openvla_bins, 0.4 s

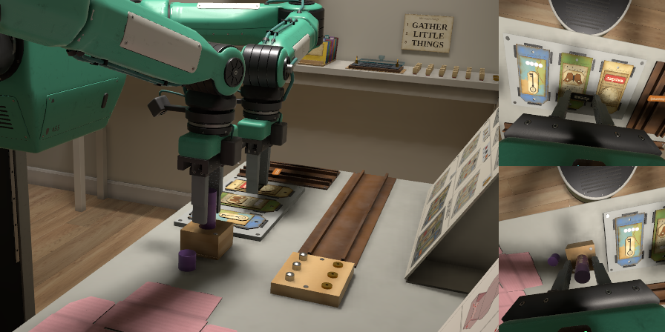R -63 64 933, -5 96 29, 34 -25 91, 40. L 14 29 1133, -5 95 30, 34 -26 90, 43. Base. Camera 393, 5 -96 -29

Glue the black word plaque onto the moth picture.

128 128 128 128 128 128 92 127 140 116 128 128 128 80 128 128 128
